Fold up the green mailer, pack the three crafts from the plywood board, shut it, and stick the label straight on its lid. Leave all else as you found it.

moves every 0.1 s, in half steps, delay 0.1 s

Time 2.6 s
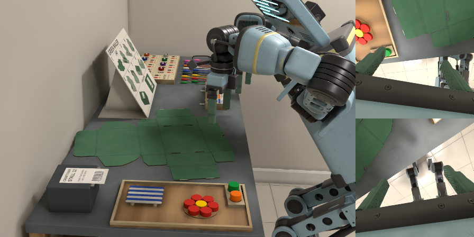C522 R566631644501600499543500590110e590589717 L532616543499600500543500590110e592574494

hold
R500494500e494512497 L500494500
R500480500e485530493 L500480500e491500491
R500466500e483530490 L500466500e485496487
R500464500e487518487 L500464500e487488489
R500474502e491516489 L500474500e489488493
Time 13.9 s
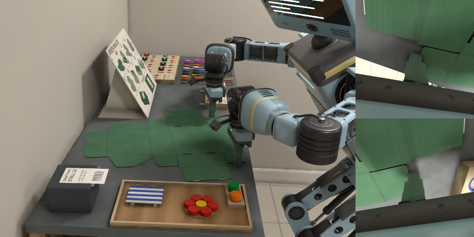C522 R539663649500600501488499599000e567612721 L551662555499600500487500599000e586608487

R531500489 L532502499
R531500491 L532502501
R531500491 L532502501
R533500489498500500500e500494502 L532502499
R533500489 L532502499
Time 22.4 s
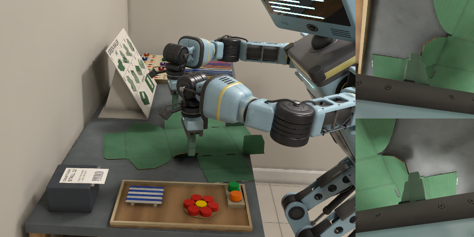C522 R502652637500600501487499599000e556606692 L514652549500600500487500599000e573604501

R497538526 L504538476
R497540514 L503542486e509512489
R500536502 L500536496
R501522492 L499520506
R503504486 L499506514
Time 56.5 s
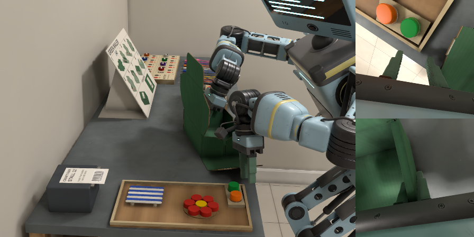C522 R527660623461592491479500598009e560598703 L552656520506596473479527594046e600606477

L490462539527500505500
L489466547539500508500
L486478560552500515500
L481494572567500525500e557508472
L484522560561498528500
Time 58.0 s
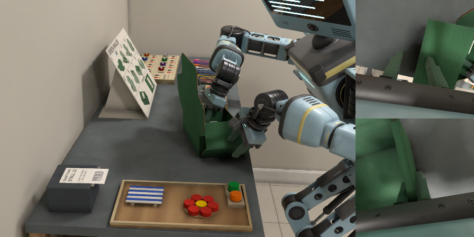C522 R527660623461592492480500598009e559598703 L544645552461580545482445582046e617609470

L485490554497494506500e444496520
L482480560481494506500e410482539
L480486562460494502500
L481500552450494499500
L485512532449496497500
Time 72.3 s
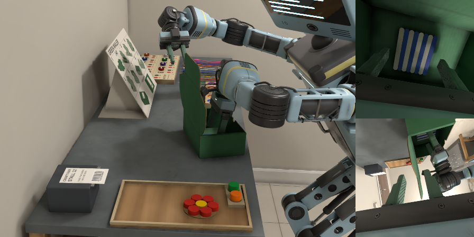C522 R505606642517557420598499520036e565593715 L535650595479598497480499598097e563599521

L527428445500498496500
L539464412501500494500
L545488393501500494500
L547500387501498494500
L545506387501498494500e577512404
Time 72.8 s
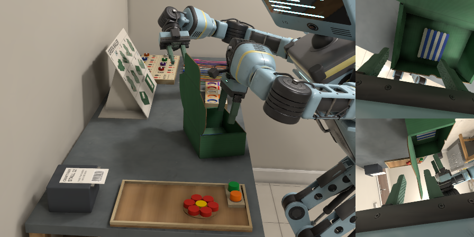C522 R505606642517557420598499520036e565594715 L543633577482598497480499598097e572592505

L539506387501500494500
L524504385499500494500
L508502383499498494500
L492502382501498494500
L484502381501498492500
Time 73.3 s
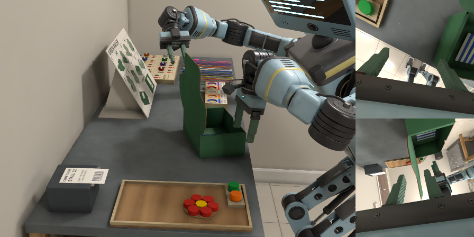C522 R505606642517557420598499520036e565594715 L551633545487599498478499598097e595597481

L482502381499498494500
L474504386499498494500e550508479
L452512400501498494500e519502492
L427518415501498494500
L410524427499500494500
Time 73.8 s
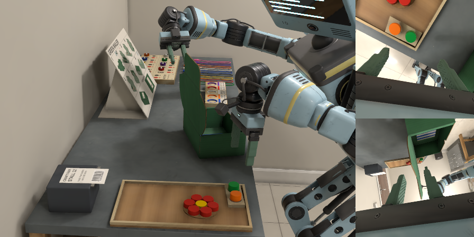C522 R505606642517557420598499520036e565594715 L544635514494600500477499597097e609601473

L403530436499500494500
L404530441499498494500
L412526447500498496500
L445516469
L479506492
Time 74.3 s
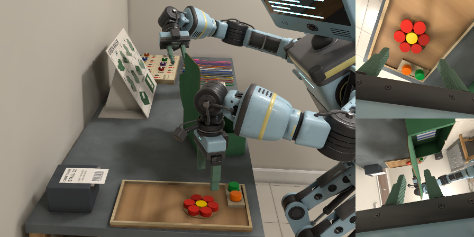C522 R505606642517557420598499520036e565594715 L520642496500600501476499597097e594602481

hold
hold
hold
hold
L498500502
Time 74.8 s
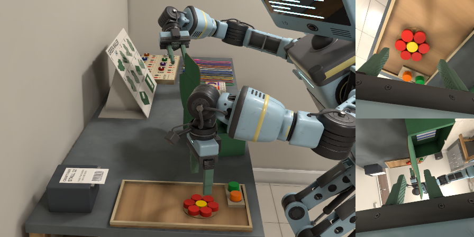C522 R505606642517557420598499520036e565594715 L517643495500600501476499597097e592602482

L496500502
hold
hold
hold
L505538493500500500513e507510493
L509574489e513522489
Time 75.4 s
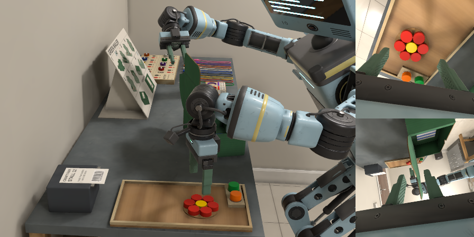C522 R505606642517557420598499520036e565594714 L517643495500600501476499597097e592602483

L509572491e515520488
Re500496500 L504548498500500500500
L500534500
L498530500
L502524500
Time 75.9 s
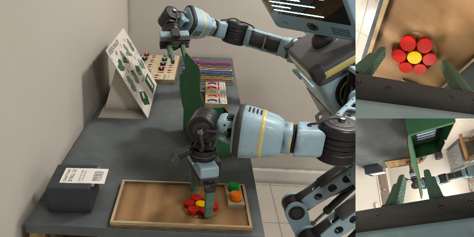C522 R505605642517557420598499520036e565593715 L518658493500600500476499597110e594606481

hold
hold
hold
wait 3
L502500498
hold
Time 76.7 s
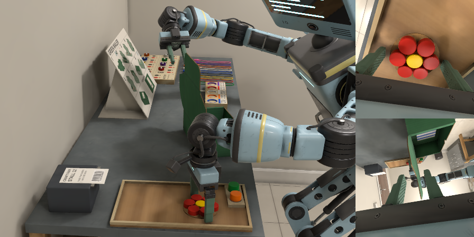C522 R505606642517557420598499520036e565593715 L518661493500600500476500597110e594607481

hold
hold
L500500500500500500479
hold
hold
hold
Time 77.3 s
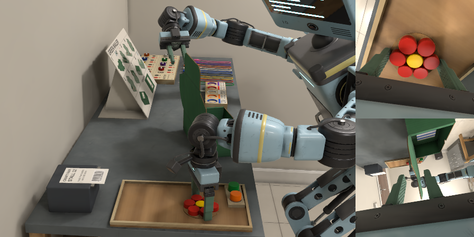C522 R505606642517557420598499520036e565593715 L518661493500600500476499597093e595607480

hold
L500500500500500500496
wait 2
L500472500
L500442500
L500412502
L507396507
L535408527
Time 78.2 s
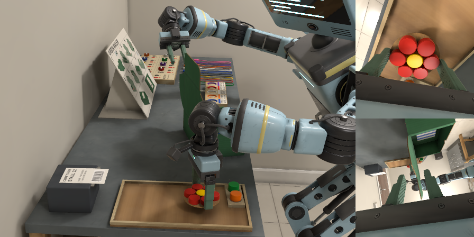C522 R505606642517557420598499520036e565593715 L519649493500600501476499597092e594604481

L565436548500502500500
L586468560
L595492569500502498500
L591500579
L580502590502502498500
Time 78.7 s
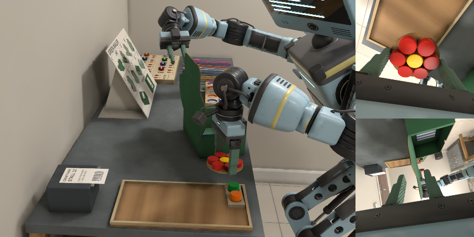C522 R505606642517557420598499520036e565594715 L536634506499600500477500597092e604601475

Re500500498 L559502605e492492505
L538504615502502498500e462486520
L522502620e441488532
L517502623502502498500e430484543
L508502620e423484554
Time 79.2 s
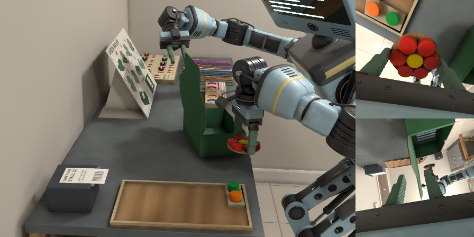C522 R505606642517557420598499520036e565593715 L550634535500600500478500598092e599599478

L498502621500502500500e418484565
L480504617e415488577
L463504614e418490587
L453506611e427488592
L451508610
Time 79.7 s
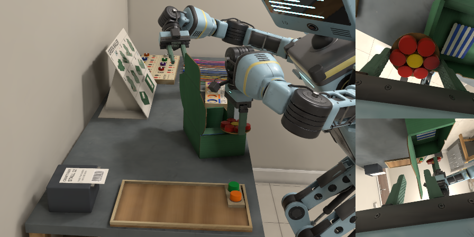C522 R505606642517557420598499520036e565593715 L547635567501600500479500598092e577595498

L451506612
L454506603
L470504563
L490502519
L498500498
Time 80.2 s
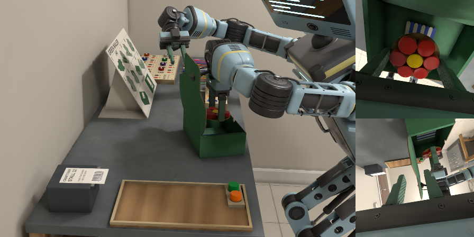C522 R505606642517557420598499520036e565593715 L536637594501600500480500598092e563594523

hold
L498508500
L498550502
L498590504e496542496
L498590504e496536500
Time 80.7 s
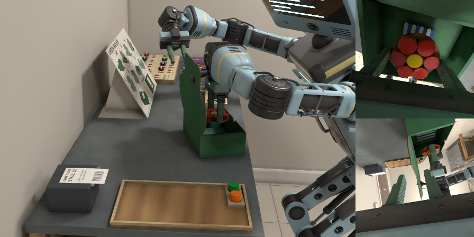C522 R505606642517557420598499520036e565593715 L535641594500600500480500598092e562596522

L498570504
L500546502
L502530500
L500514500
L500504500
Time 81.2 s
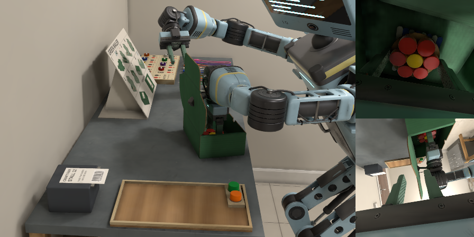C522 R505606642517557420598499520036e565593715 L535659595500600500479500598092e562604522

hold
hold
L500500500500500500516
hold
hold
hold
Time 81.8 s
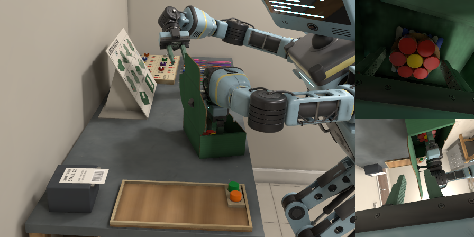C522 R505606642517557420598499520036e565593715 L535659595500600500479500598108e562605522

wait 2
L502472500
L504424502
L508392495
Re502500500 L513386485500502500500e511440489
L522412458e522450464
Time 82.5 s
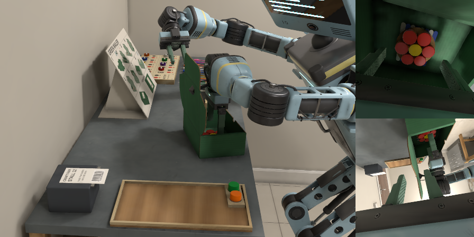C522 R505606642517557420598499520036e565593715 L536645595500600501480499598108e562598522

L536454420500504500500
L544486395500506500500
L547502389500506498500
L545504389500506498500
L541506389500506498500
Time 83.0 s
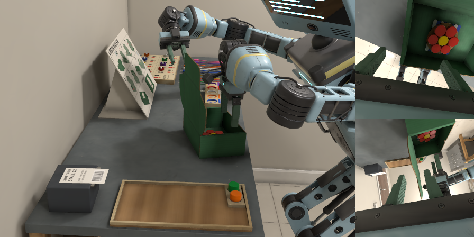C522 R505606642517557420598499520036e565593715 L546633573500600501484499599108e574593502

L528506385500506498500e582514417
L510502382500506500500e583514427
L498500382500506500500e580514440
L488502383498506498500e570516453
L482502383498506500500e563514463
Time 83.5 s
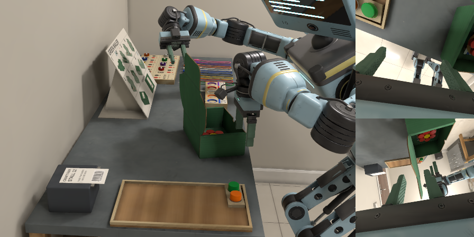C522 R505605642517557420598499520036e565593715 L551633541500600501490499599108e596598480

L480502383500506500500e557512470
L471516390500510500500e542512480
L454538404498516500500e517512492
L453542434498514500500
L475522472
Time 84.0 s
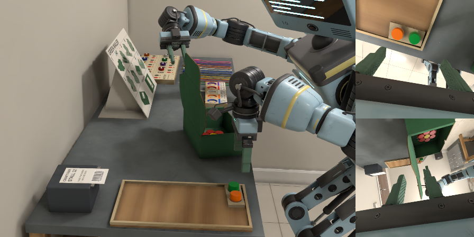C522 R505606642517557420598499520036e565593715 L544638510500600501499499600108e609602473

hold
hold
hold
hold
hold
hold
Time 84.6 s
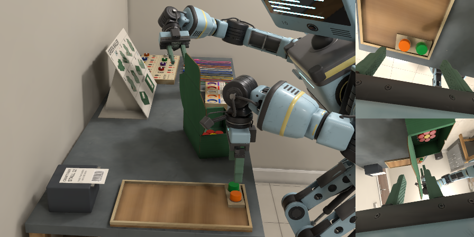C522 R505606642517557420598499520036e565593715 L541640507500600500501500600108e608602473

L498500502
hold
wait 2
L502540496500496500482
L503576494500494500500
L503570494
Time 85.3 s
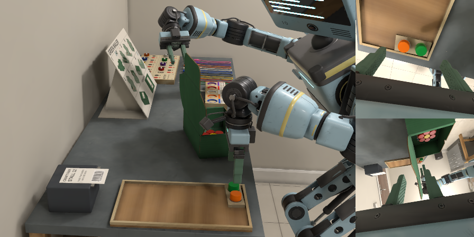C522 R505606642517557420598499520036e565593715 L541644507500600500500500600103e608603473

L502546498500498500500
L500536500
L500532500
L500520500
hold
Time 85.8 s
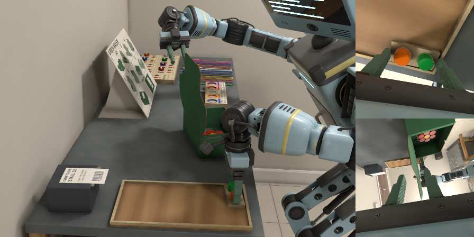C522 R505606642517557420598499520036e565593715 L541658506500600500498500600090e610607473

hold
L500500500500500500483
hold
hold
hold
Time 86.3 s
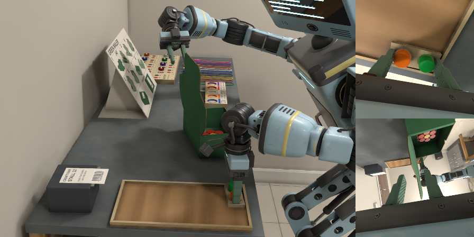C522 R505606642517557420598499520036e565593715 L541658506500600500498500600076e610608473

hold
L500500500502500500497
hold
L500500500500500500500
hold
L500486500
L500460500
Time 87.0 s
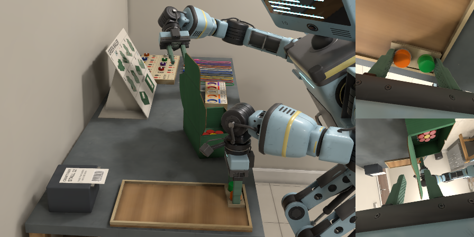C522 R505606642517557420598499520036e565593715 L541658506500600500498500600076e610608472

L498428500
L500398502
Re502500500 L514402523500494500500e490468505
L538436558500484500500
L547472590500482500500
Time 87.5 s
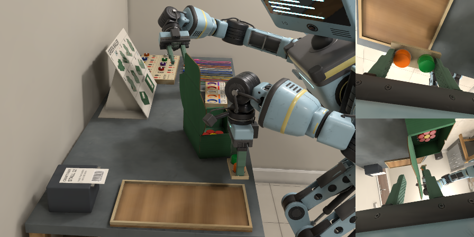C522 R505606642517557420598499520036e565593715 L543637510500600501495499600076e609602473

L535490611500486500500
L522500620500490498500
L517502623500492498500e432486539
L513502623500492500500e426480548
L507502624500492500500e422478558
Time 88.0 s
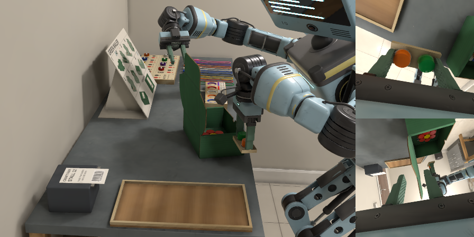C522 R505606642517557420598499520036e565593715 L551635541500600500483500599076e597599479

L490504622
L470504616502498500500
L457504615
L453506613
L449506612e436490605
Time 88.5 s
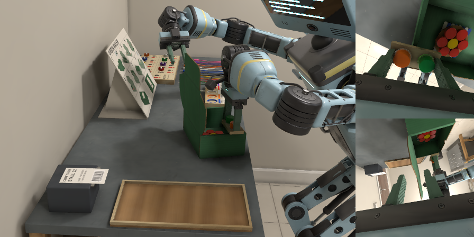C522 R505606642517557420598499520036e565593715 L545635574500600500480500598076e575595500

L449506610e447488608
L461504586500500502500
L480502540
hold
L500500496
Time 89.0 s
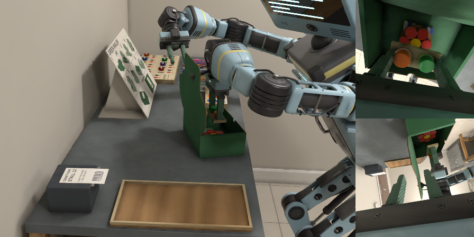C522 R505606642517557420598499520036e565593715 L536637595500600500480500598076e563593523

hold
hold
L498540502
L496576504
L496570504
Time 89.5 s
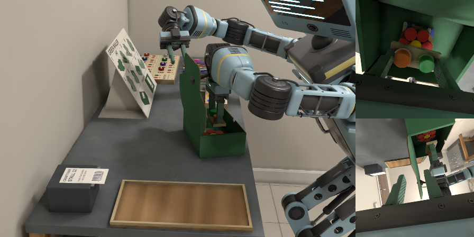C522 R505606642517557420598499520036e565593715 L536643595500600500480500598076e563595523

L498542504
L500526502
L502520500
L500512498
hold
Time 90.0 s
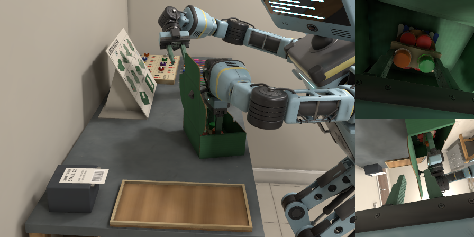C522 R505606642517557420598499520036e565593715 L535653595500600500480500598076e562602523

hold
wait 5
R498508482500500500504 L502502500500500500516
R497516466
R498520460
R500518464 L500492498
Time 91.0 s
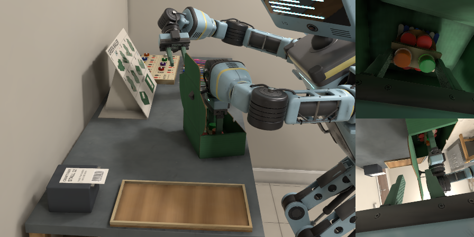C522 R505607638517557420598499520040e564594713 L535653595500600501480499598089e562603522

R501514470 L502450500e502468502
R502512476 L508406497502502502500e508444495
R506510477 L519400474507518511500
R506510477 L529422445514534521500
R504508478 L530448425519546526500
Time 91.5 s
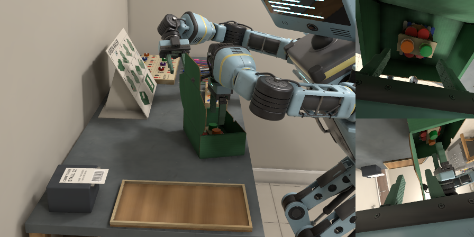C522 R505612631517557420598498520040e563595710 L537637593496600503486496599092e564594519

R504510478 L532472416521552530500
R504510479 L536480416523552530500
R504508479 L536480416523552530500
R506508479 L526480419521554532500
R506510479 L512478424521554532500
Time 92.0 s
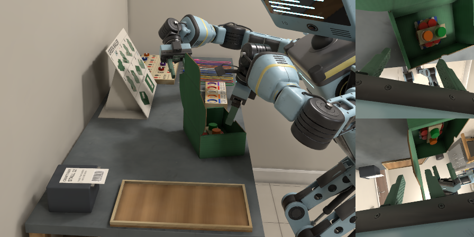C522 R506614624517557420598499520040e562596709 L546627570476592530535480591092e588600486

R504510479 L497476430523552530500e613520440
R502508480 L481478436523552530500e590518461
R502508482 L471478437521552532500e566526475
R504510481 L468478439521550532500e533528491
R504510479 L446476447519548530500e494522503
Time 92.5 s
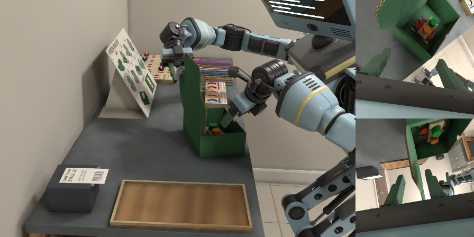C522 R508616619517557420598498520040e561597707 L545621551473575561580482558092e615607471

R504510479 L421478454517546528500
R504510479 L398482470514538523500
R504512479 L390486485512528517500
R501506488 L423490496505516512500
R500502496 L470496501
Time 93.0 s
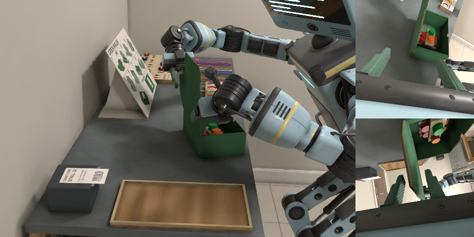C522 R509619613517557420598498520040e560598704 L523615540485558580598496522092e600614478

hold
L502500502
R500500500500498500460 L498502500500500500470
R502500502500500500500 L478502500
R506500503500502500500 L456504500
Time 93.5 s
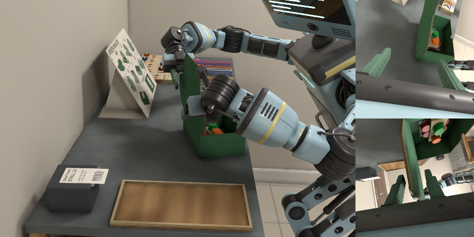C522 R509619612518557420598499521032e560598704 L519615540485557581598498519084e596614480

L453506513
R502500502 L461510530498502500500e466492526
L476512543e474498521
L491510551500500500500e485508514
L512510543e506510497
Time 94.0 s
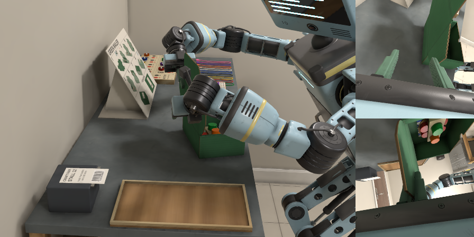C522 R510619613517557420598499520002e560598705 L509617545486558581598498518062e587614487

L531508525
L542502516
L546500519
L543500532
L535502545
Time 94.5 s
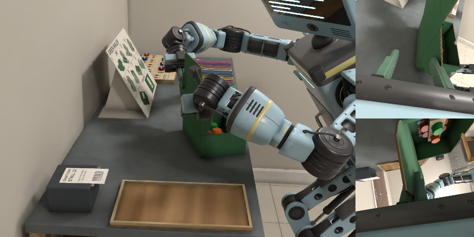C522 R510619613518557420598499521002e560599705 L517618553486558580598498519061e591616483

L528506555
L524508560
L508510557e487500509
L489512549
L474510543
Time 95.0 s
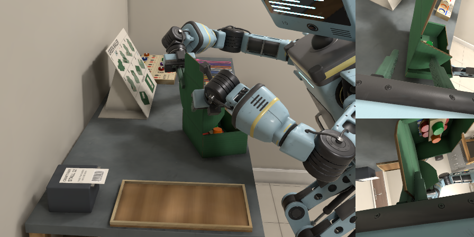C522 R510619613518557420598499521002e560599705 L524620567486558581598498518062e591617484

L471512535
L480508522
hold
hold
L500500500500498500460
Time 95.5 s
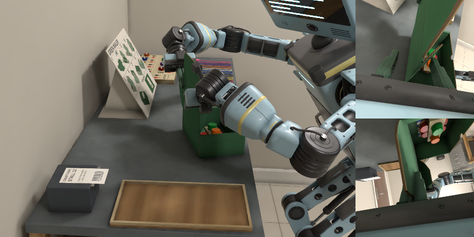C522 R510619613517557420598499520002e560599705 L519622574487558581598498518062e585618489

L500500500500500500460
L498500500500500500460
L498500500500498500460
L498500500500498500468
hold
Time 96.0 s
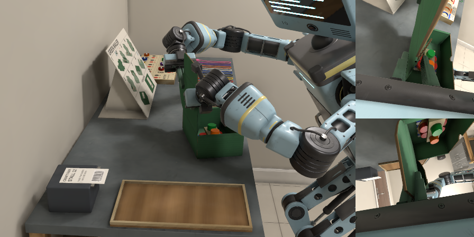C522 R510619613516557420598499519002e560599706 L519622575486557581598498519018e585618489

hold
L500500500500500500500
hold
hold
R500500502500500500540
R500500502500500500540
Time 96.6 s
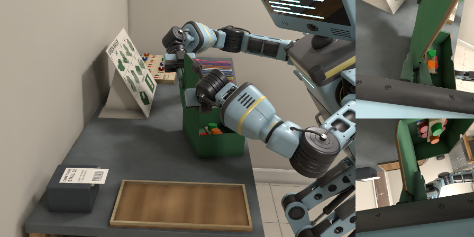C522 R510619613517557420598498519002e560599705 L518622574486558581598498518007e585618489

R500500500500500500540
R500500500500500500540
R500500500500500500530
hold
hold
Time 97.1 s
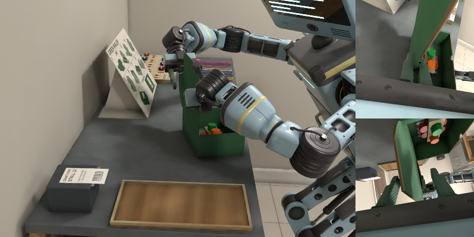C522 R510619613517557420598498519062e560599705 L518622574486557581598498518007e585618489

hold
R497492512
R491470547
R484452576
R478448585
R469460568
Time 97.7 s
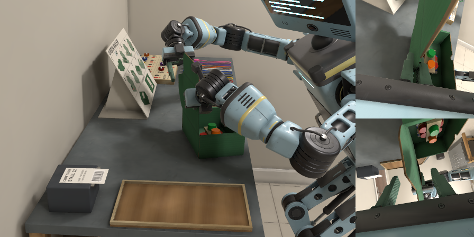C522 R508613622517557420598499519062e562597709 L518622574486557581598498518007e585618489

R453482535
R442500506
R443512494
R462542486
R484568480
